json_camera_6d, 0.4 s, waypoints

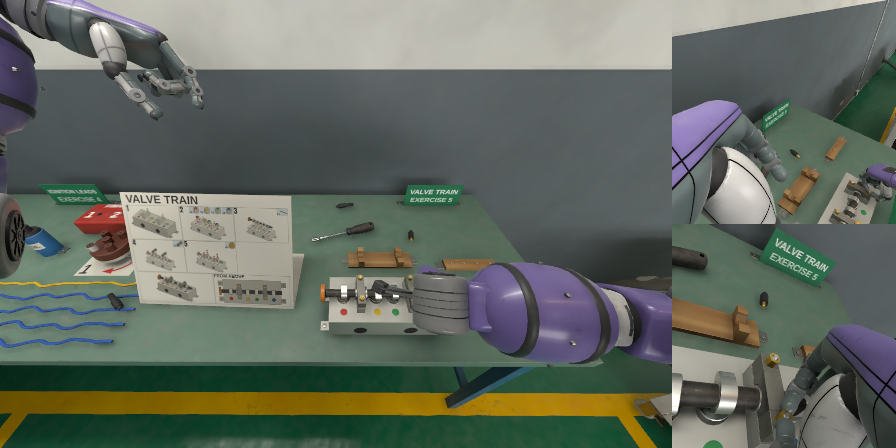R 182 172 504, 3 71 70, 50 -62 60, 0, tips 17 35 106, 19 55 109, 7 44 63, -10 43 56. L -224 -168 312, 49 84 22, -64 52 -57, 25, tips 15 -19 125, 15 -75 125, 6 -43 74, -10 -40 66. Base. Head 0 42. Camera 575, 0 -74 -67
{"right": {"position": [0.182, 0.172, 0.504], "rotation": [-0.863, -0.338, 0.375, 0.504, -0.618, 0.604], "gripper": 0.000, "thumb": [0.017, 0.035, 0.106], "index": [0.019, 0.055, 0.109], "middle": [0.007, 0.044, 0.063], "ring": [-0.010, 0.043, 0.056]}, "left": {"position": [-0.224, -0.168, 0.312], "rotation": [0.596, -0.134, -0.792, -0.639, 0.518, -0.569], "gripper": 0.025, "thumb": [0.015, -0.019, 0.125], "index": [0.015, -0.075, 0.125], "middle": [0.006, -0.043, 0.074], "ring": [-0.010, -0.040, 0.066]}, "base": [0.000, 0.000, 0.000], "head": [-0.001, 0.739]}

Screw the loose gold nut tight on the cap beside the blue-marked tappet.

{"right": {"position": [0.180, 0.169, 0.504], "rotation": [-0.968, -0.167, 0.189, 0.252, -0.684, 0.684], "gripper": 0.001, "thumb": [0.018, 0.034, 0.106], "index": [0.019, 0.056, 0.109], "middle": [0.007, 0.044, 0.063], "ring": [-0.010, 0.043, 0.056]}, "left": {"position": [-0.225, -0.167, 0.312], "rotation": [0.594, -0.139, -0.792, -0.639, 0.517, -0.570], "gripper": 0.025, "thumb": [0.015, -0.019, 0.125], "index": [0.015, -0.075, 0.125], "middle": [0.006, -0.043, 0.075], "ring": [-0.010, -0.040, 0.066]}, "base": [0.000, 0.000, 0.000], "head": [-0.013, 0.724]}
